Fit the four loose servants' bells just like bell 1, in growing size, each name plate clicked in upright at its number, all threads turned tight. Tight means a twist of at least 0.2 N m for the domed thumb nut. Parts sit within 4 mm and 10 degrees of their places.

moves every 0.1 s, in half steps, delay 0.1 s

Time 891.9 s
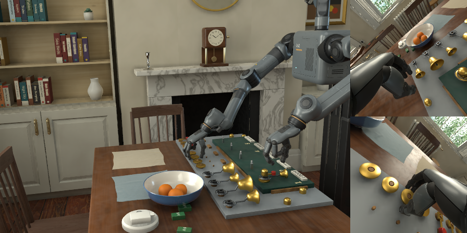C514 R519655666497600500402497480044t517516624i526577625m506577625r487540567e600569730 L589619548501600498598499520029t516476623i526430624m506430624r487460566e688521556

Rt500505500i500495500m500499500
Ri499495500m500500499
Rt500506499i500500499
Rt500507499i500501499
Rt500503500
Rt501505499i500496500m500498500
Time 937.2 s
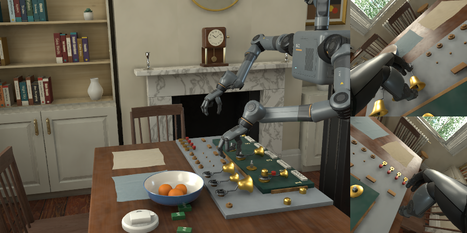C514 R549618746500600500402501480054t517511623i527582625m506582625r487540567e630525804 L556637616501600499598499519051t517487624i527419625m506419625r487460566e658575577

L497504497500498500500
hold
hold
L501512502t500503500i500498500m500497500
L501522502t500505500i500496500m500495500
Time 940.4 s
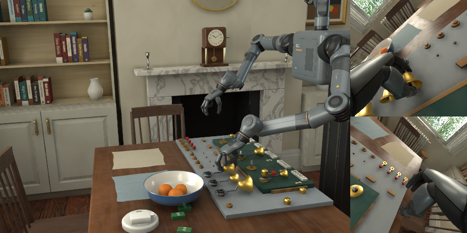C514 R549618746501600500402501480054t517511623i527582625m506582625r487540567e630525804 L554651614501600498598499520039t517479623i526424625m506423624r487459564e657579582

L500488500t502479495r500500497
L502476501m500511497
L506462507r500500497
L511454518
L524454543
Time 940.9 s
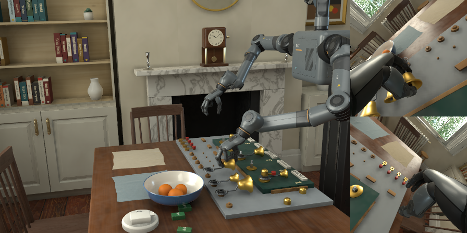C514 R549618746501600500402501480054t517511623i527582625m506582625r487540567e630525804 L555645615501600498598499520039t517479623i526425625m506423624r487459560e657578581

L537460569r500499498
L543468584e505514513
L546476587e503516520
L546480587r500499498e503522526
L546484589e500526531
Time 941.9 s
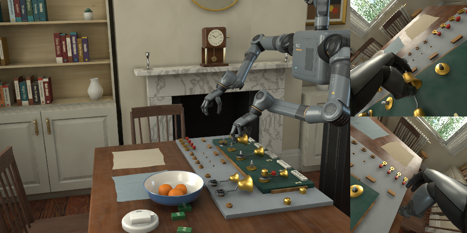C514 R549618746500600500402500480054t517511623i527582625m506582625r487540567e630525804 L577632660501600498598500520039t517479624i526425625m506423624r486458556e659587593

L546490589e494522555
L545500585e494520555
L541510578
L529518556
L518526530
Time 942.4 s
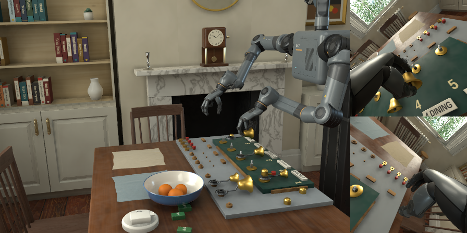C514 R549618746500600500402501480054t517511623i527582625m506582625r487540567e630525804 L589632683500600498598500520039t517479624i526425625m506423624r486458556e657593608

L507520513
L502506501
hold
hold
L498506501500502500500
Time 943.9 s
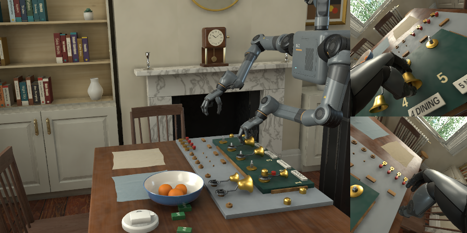C514 R549618746500600500402500480054t517511623i527582625m506582625r487540567e630525804 L590645685502600499598499518039t517479624i526425625m506423624r486458556e658594611

hold
hold
Lt502484496i499509498m500508498
Lt500494499i500503499m500503499
Lt500501500i500499500m500499500
Lt500501500i500499500
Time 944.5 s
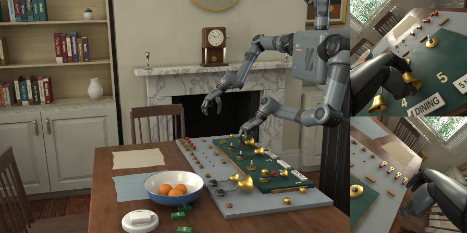C514 R549618746500600500402501480054t517511623i527582625m506582625r487540567e630525804 L590646685502600499598499518040t516480623i526424624m506423624r486458556e658594611

Lt500501500i500498500m500498500
Lt500502500i500498500m500498500
Lt500507500i501494500m500494500r500501502
Lt500509500i501494500m500494500r500501505
Lt500506500m500496500r500501505
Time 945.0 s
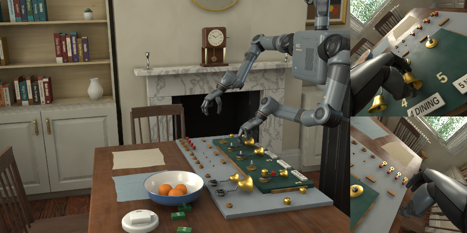C514 R549618746500600500402500480054t517511623i527582625m506582625r487540567e630525804 L590646685502600499598499518050t516485624i527419625m506418624r487458557e658594611

Lm500499500r500501506
Lm500501500r500501505
L500488500r500501505
L500474500r500500503
L500454500
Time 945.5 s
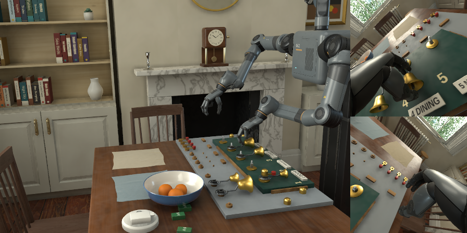C514 R549618746500600500402500480054t517511623i527582625m506582625r487540567e630525804 L590644685502600499598499518057t516490624i527416625m506416624r487460566e658594611

L498442492
L487448460
L474466426498500501500e502482444
L466486403e507476430
L462498396e515474430
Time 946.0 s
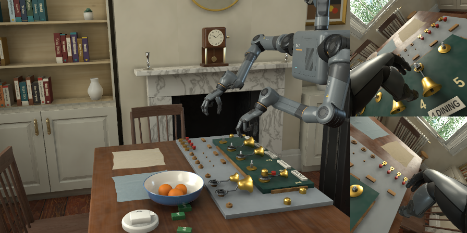C514 R549618746500600500402500480054t517511623i527582625m506582625r487540567e630525804 L586632674501600498598499518057t516490624i527416625m506417624r487460567e658592604

L462506396500498500500e518472433
L462508396e517470438
L463508398e518468442
L463508398e517466446
L464510396e516464450
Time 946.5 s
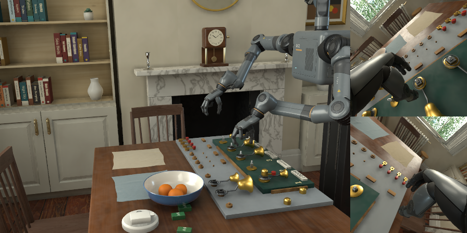C514 R549618746500600500402500480054t517511623i527582625m506582625r487540567e630525804 L576634645502600499598498519057t516490624i527416625m506417624r487460567e662584586

L464510396e513464455
L462510396499498502500e510464460
L463510398
L463510398
L463510398
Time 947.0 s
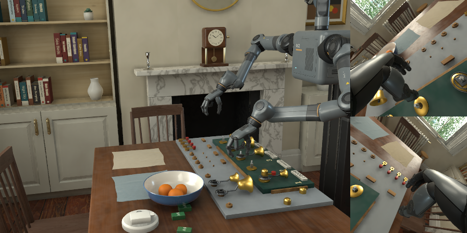C514 R549618746500600500402500480054t517511623i527582625m506582625r487540567e630525804 L566637617501600498598499520057t516490624i527416625m506417624r487460567e666574575

L464514400
L467518405
L475522428501498502500
L482520453
L492514477
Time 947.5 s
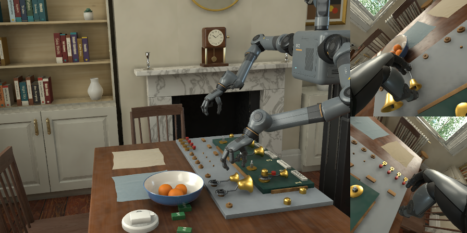C514 R549618746500600500402500480054t517511623i527582625m506582625r487540567e630525804 L558642593501600499598499520057t516490624i527416625m506417624r487460567e664569570

hold
hold
hold
hold
L500512500t501497500i500503500m500503500
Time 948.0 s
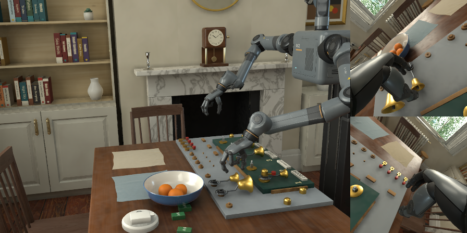C514 R549618746500600500402500480054t517511623i527582625m506582625r487540567e630525804 L557643591501600498598500521057t516490624i527416625m506417624r487460567e664569571

L500524500499502498500i500502500m500502500e493504504
L502528501t501490499i500505500m500505499r500500498e493506506
L500526500t500499500i500501500m500501500r500500501e496508509
L500528500t500492500i500505500m500505500r500500499e497512511
L500526500t500503500i500501500m500500501r500500501e499512511
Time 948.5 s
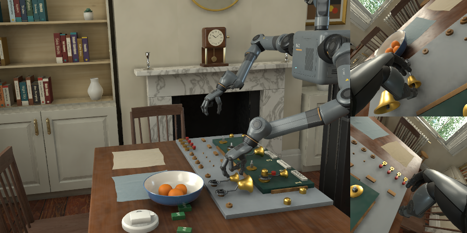C514 R549618746500600500402500480054t517511623i527582625m506582625r487540567e630525804 L557649591502600498598499520047t517484623i527420625m506420624r487460566e663571572

L500520500t500502500e500510508
L500514500i500499500m500498500e499506504
Li500499500
L500502500
hold
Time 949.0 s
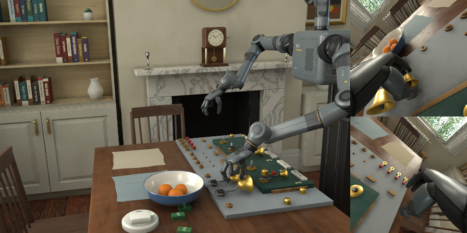C514 R549618746500600500402500480054t517511623i527582625m506582625r487540567e630525804 L557653591502600498598499520049t517485623i526421625m506420625r487460567e662573574

hold
Lt500497500i500503500m500503500
Lt500495500i500505500m500505500
Lm500505500
Lt500496500i500505500m500505500
Lt500496500i500505500m500505500
Li500505500m500505500
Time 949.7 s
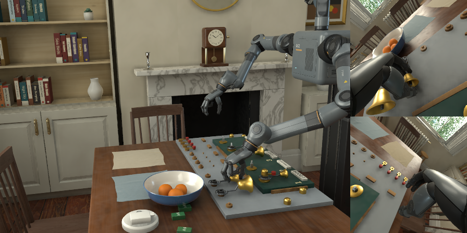C514 R549618746500600500402500480054t517511623i527582625m506582625r487540567e630525804 L557653591502600498598499520038t517480624i526426625m506426625r487460567e662573574

Lt500496500i500505500m500505500
Lt500496500i500499500m500500499
Lt500496500i500499500m500499500
Lt500496500
Lt500496500
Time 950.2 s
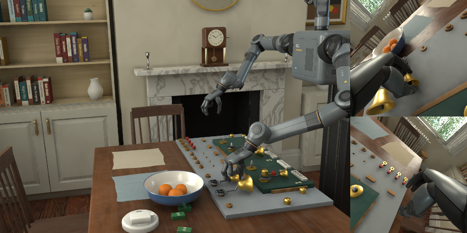C514 R549618746500600500402501480054t517511623i527582625m506582625r487540567e630525804 L557653591502600498598499520031t517475624i526428625m506428625r487460567e662573574

Lt500499500
Lt500494498i500505499m500505498r500500499
Lt501485496i499509498m500509497r500500497
L500498500t502479493i499512497m500511496
L500486500t502480494m500510497r500500497
L502474501t502480494i499511498m500510497r500500497
L515464509r500500497
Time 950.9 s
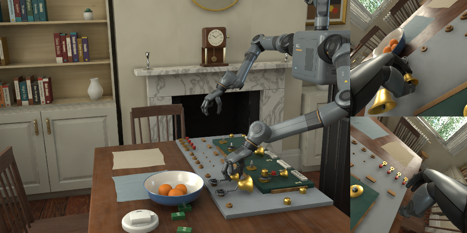C514 R549618746501600500402501480054t517511623i527582625m506582625r487540567e630525804 L557652591502600498598499520026t517472623i526429624m506429624r487460563e662572574

L530458519r500500497
L555460535r500500497
L577466548
L587470556r500499498
L587474558e557486489
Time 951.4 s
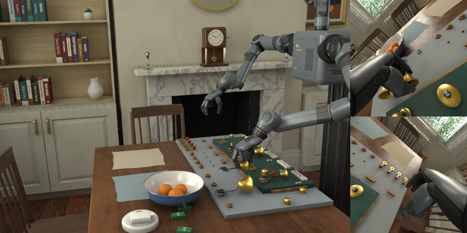C514 R549618746501600500402501480054t517511623i527582625m506582625r487540567e630525804 L571642600501600498598499520026t517472623i526430625m506429624r487460559e672569569

L587478558e554486492
L587482558i499511497r500499499e555492498
L587486558e554496502
L582490553e549498506
L564502541e537502507
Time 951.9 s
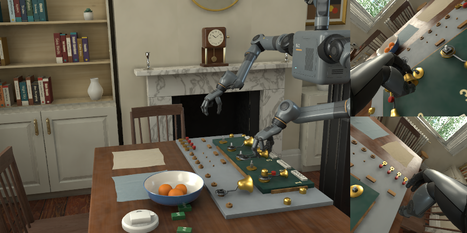C514 R549618746501600500402501480054t517511623i527582625m506582625r487540567e630525804 L595636616501600498598499520026t517472623i526430624m506430624r487458557e688566568

L540512527
L518512512
hold
L500500500
hold
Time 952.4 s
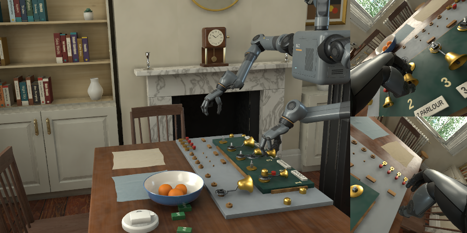C514 R549618746500600500402501480054t517511623i527582625m506582625r487540567e630525804 L603638621501600498598499520026t517472623i526430624m506430624r487458557e694567570

L500500500
L500508500
L498516501499500498500
L498520501
L498520501
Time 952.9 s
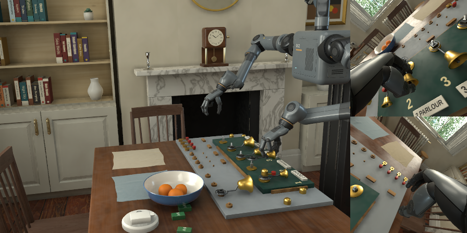C514 R549618746500600500402500480054t517511623i527582625m506582625r487540567e630525804 L602640621502600498598498520026t517472623i526430624m506430624r487458557e693568571

L500520500
L500518500
L502518499
L500518500
L500516500
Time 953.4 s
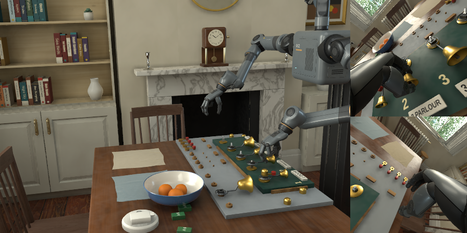C514 R549618746500600500402500480054t517511623i527582625m506582625r487540567e630525804 L602646621502600498598498520026t517472623i526430624m506430624r487458557e693571572

L500512500
L500508500
hold
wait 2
Lt502490498i500505499m500505499
Lt501500500i500501500m500501500
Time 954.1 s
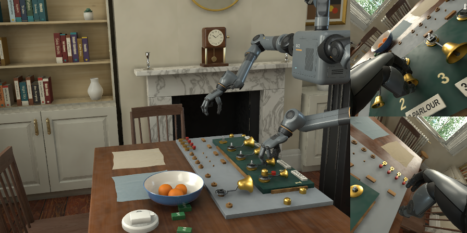C514 R549618746500600500402500480054t517511623i527582625m506582625r487540567e630525804 L602648621502600498598498520026t517472623i526430624m506430624r487458557e693572573

Lt500501500i500499500m500499500
Lt499501500i500498500m500498500
Lt499501500i500498500m500498500
Lt500502500i500498500m500497500
Lt500510500i501493500m500493500r500501503
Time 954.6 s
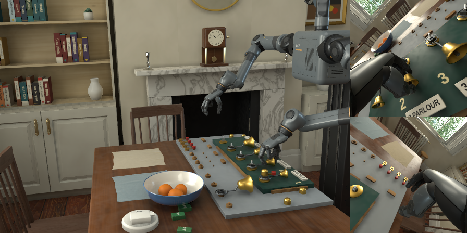C514 R549618746500600500402500480054t517511623i527582625m506582625r487540567e630525804 L602648621502600498598498520031t516475623i526427625m506427625r487458557e693572573

Lt500509500m500493500r500501505
Li500496500m500496500r500501505
Li500501500m500501500r500501506
L502494499r500501505
L502482499i500501500
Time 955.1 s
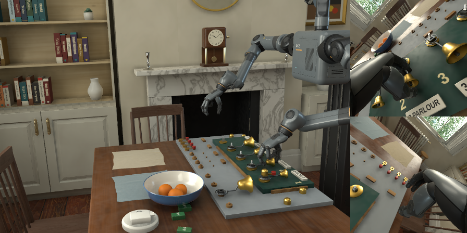C514 R549618746500600500402500480054t517511623i527582625m506582625r487540567e630525804 L602648621502600498598498520046t516484623i526421625m506421625r487459563e693572573

L500464500
L498444499e494474479
L484440477
L459452447
L443468424
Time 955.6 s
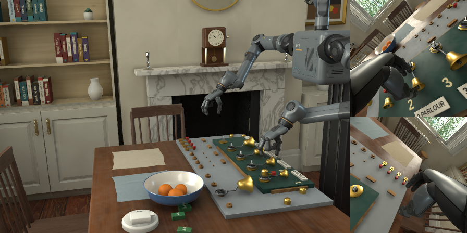C514 R549618746500600500402500480054t517511623i527582625m506582625r487540567e630525804 L601637619502600498598499520045t516484623i526422625m506422625r487460566e692566569

L435482411
L433490410
L434496412501500502500
L434498412e463476487
L434500412
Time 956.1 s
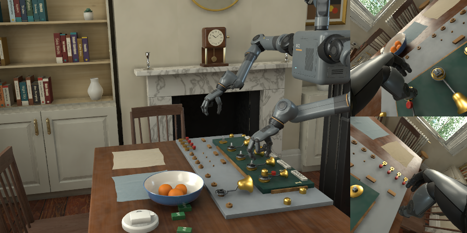C514 R549618746500600500402500480054t517511623i527582625m506582625r487540567e630525804 L584633596502600499598498520045t516484623i526422625m506422625r487460566e685557563

L434504412
L436510413
L446514427
L462518450499498502500
L480518472
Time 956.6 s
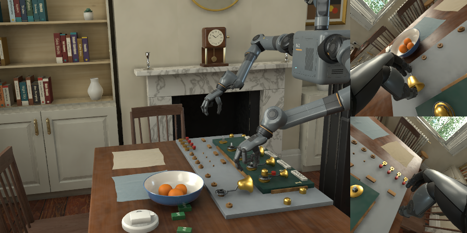C514 R549618746500600500402501480054t517511623i527582625m506582625r487540567e630525804 L567634573502600499598498520045t516484623i526422625m506422625r487460566e673555561

hold
hold
hold
L500500500
L499506498t500506500i501494500m500494500
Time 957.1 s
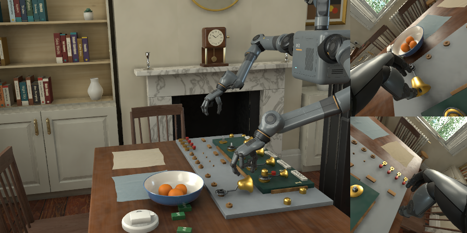C514 R549618746500600500402500480054t517511623i527582625m506582625r487540567e630525804 L564637569501600498598499520045t516484623i526422625m506422625r487460566e671556562

L499518498501502502500t500511500i501490500m500489500
L502526499
L502530499
L500528500i500498500
L501528502
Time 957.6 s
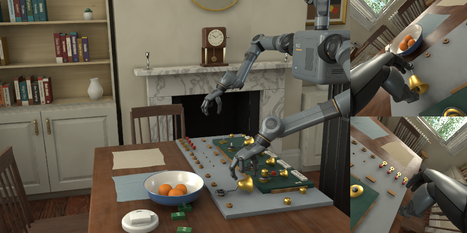C514 R549618746500600500402500480054t517511623i527582625m506582625r487540567e630525804 L564642569501600499598500519065t516494624i527413625m506412625r487460566e671559564

L500528500
L502530499
L502524499
L501518502
L500510500
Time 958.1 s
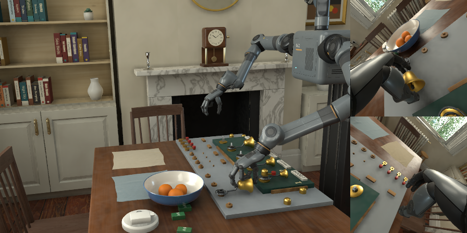C514 R549618746500600500402500480054t517511623i527582625m506582625r487540567e630525804 L564649569501600499598499519067t516495623i527412625m506412625r487460566e670564567

hold
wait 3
L498498501
L498498501499500498500
L500498500
hold
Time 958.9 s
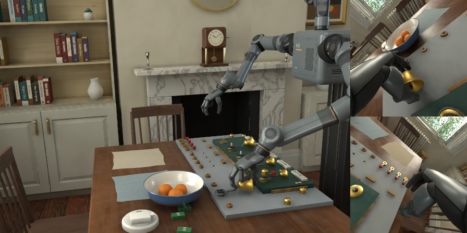C514 R549618746500600500402500480054t517511623i527582625m506582625r487540567e630525804 L564650569501600498598499519067t516495623i527412625m506412625r487460566e669565567

hold
Lt501496500i500502500m500503500
Lt501494500i500504500m500505500
Li500504500m500505500
Lt500495500i500505500m500505500
Lt500496500i500504500m500505500
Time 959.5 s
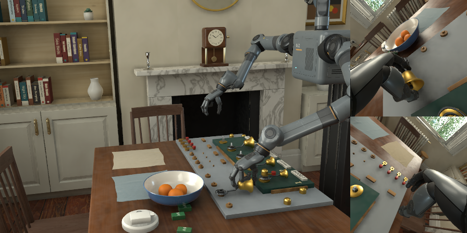C514 R549618746500600500402500480054t517511623i527582625m506582625r487540567e630525804 L564650569502600498598499519058t517490623i527416625m506416625r487460566e669565567

Lt500496500i500505500m500505500
Lt500496500i500505500m500499500
Lt500496500i500500499
Lt500496500i500499500
Lt500496500
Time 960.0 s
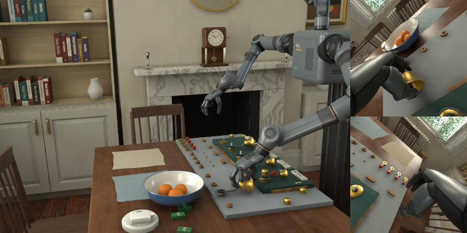C514 R549618746500600500402501480054t517511623i527582625m506582625r487540567e630525804 L564650569502600498598499519050t517484623i527419624m506417625r487460566e669565567

Lt500497500i500503500m500503500
Lt500490499i499509500m500507499r500500498
Lt501482497i499513499m500511498r500500497
Lt502480496m500510498
L500498500t502478495i499513498m500511498r500500497
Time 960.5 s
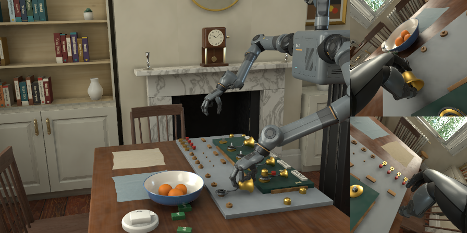C514 R549618746500600500402501480054t517511623i527582625m506582625r487540567e630525804 L564650569502600498598499519045t517482624i526421625m506420624r487460564e669565567

L500488500t502478495i499513498r500500497
L501474502
L502462516m500511497r500500497
L507458533e511482487
L511464565e511496495
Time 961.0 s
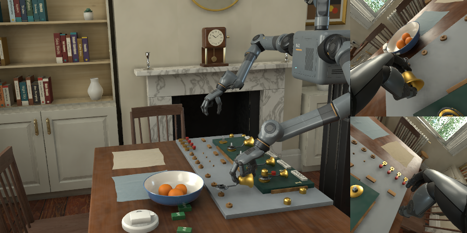C514 R549618746501600500402501480054t517511623i527582625m506582625r487540567e630525804 L564645571501600498598499519045t517482623i526421625m506420625r487460560e670562566

L514474593r500499498e510512506
L515480606e506524515
L516484608e501530518
L516488608m500511498r500499499e495534522
L516490608e491536527
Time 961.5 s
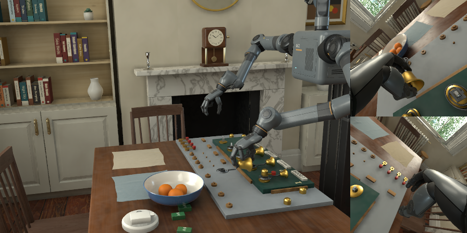C514 R549618746501600500402501480054t517511623i527582625m506582625r487540567e630525804 L568639597501600498598499520045t517482624i526421625m506420624r487459558e672566567

L515488606e487536530
L516488608e484538533
L516490608e481540538
L515490606e476540543
L515490606e475538548
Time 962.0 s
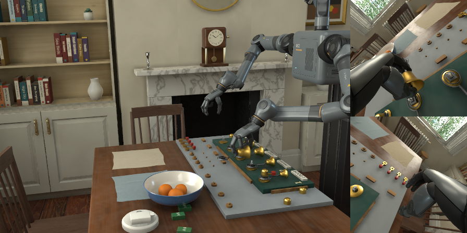C514 R549618746501600500402501480054t517511623i527582625m506582625r487540567e630525804 L572636627501600498598500520045t517482623i526421625m506420625r487458557e669577576

L516490608e472538553
L516490608e470536558
L517490605e468532560
L515488606e469528564
L516488608e468526568
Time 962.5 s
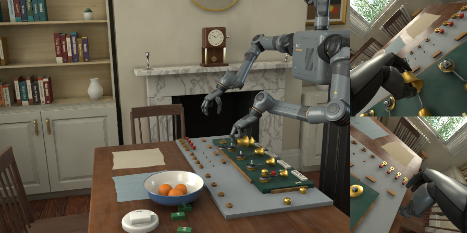C514 R549618746500600500402501480054t517511623i527582625m506582625r487540567e630525804 L576633656501600498598500519045t517482623i526421625m506420625r487458557e661587591

L516490608e467522573
L517490605e470518574
L515488606e471514578
L516490608e472510582
L518492607e474504583
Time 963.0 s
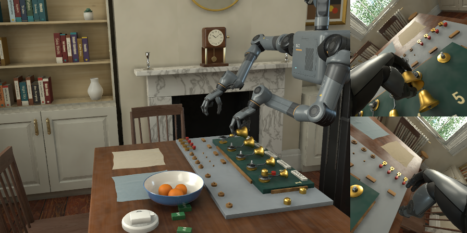C514 R549618746500600500402501480054t517511623i527582625m506582625r487540567e630525804 L580631686500600498598500519045t517482623i526421625m506420625r487458557e652592612

L517494605t503478495r500499499e479498584
L517500603e483494585
L515508597502500499500e476486574
L512520571e469482547
L507526542e473482524
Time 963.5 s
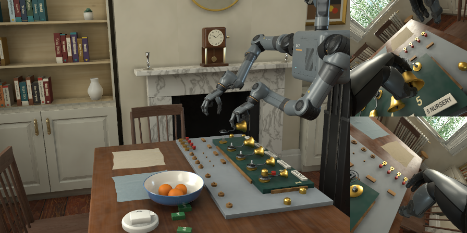C514 R549618746500600500402500480054t517511623i527582625m506582625r487540567e630525804 L584631714500600498598500520045t517482624i526421625m506420625r486457556e645591635

L503518518e484490508
hold
hold
hold
L499506496500504500500
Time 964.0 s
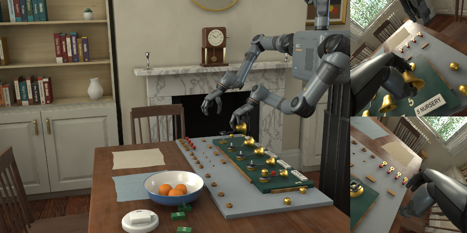C514 R549618746500600500402501480054t517511623i527582625m506582625r487540567e630525804 L585635717500600498598500520045t517482624i526421625m506420625r486457556e641589638

L498514494499508498500e488494485
L499518496e482492486
L500518500e486492493
L500518500e489494497
L500516500e489494497
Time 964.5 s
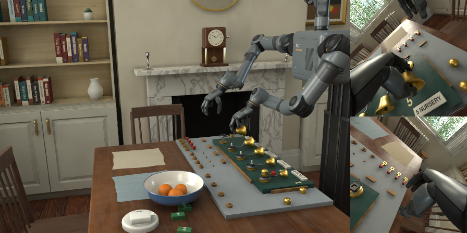C514 R549618746501600500402501480054t517511623i527582625m506582625r487540567e630525804 L584639716501600498599500516045t517482624i526421625m506420625r486457556e639588636

L502518499e489494497
L502518499e489492497
L502516499e489492499
L502512499e491494498
L500506500e494496500
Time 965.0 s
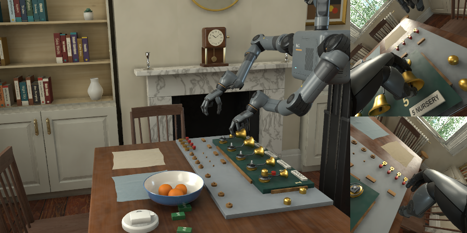C514 R549618746500600500402501480054t517511623i527582625m506582625r487540567e630525804 L584644716500600498599500516045t517482624i526421625m506420625r486457556e636586635

hold
hold
L502498499
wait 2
Rt499505500i499494500m500494500 L502500499t501489498i500507499m500505499
Rt499511500i499489500m500489500 Lt499500500i500501500m500501500
Rt500512500i499488500m500488500 Lt500501500i500499500m500499500
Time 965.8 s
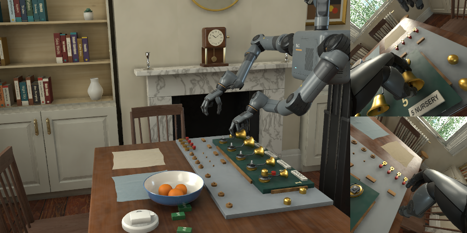C514 R549618746501600500402501480052t517512624i527581625m506581625r487540567e630525804 L584645716501600498599500516045t517482624i526421625m506420625r486457556e635585635

Rt500511500i499490500m500489500 Lt500501500i500499500m500498500
Rt500503500i500495500m500495500 Lt500502500i500498500m500498500
Rt500502500i500497500m500497500 Lt500502500i500498500m500498500
Rt500499500 Lt500509500i501493500m500493500r500501504
Rt501504499i500497499m500497499r500500499 Lr500501505
